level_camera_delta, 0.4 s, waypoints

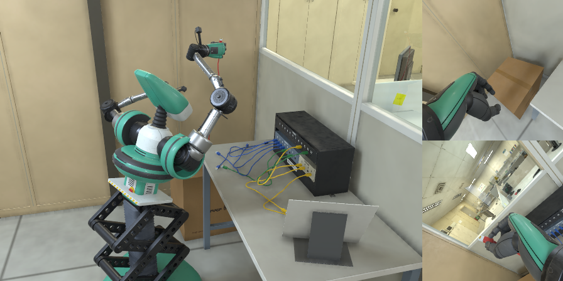R 49 375 2040, 16 2 99, 99 5 -16, 2, tips 17 34 124, 17 56 126, 7 45 62, -10 43 56, -22 42 51. L -181 815 2192, 22 98 -4, -15 0 -99, 14, tips 15 -27 124, 15 -68 126, 6 -43 74, -10 -40 66, -21 -39 59. Base. Camera 1776, 0 41 91, 100 0 0

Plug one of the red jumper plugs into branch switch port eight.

R500499498500500500498t502523491i503476489m500499501r500500500l500500500 L500499499500500500501t500500500i500500500m500500500r500500500l500500500 B503502514
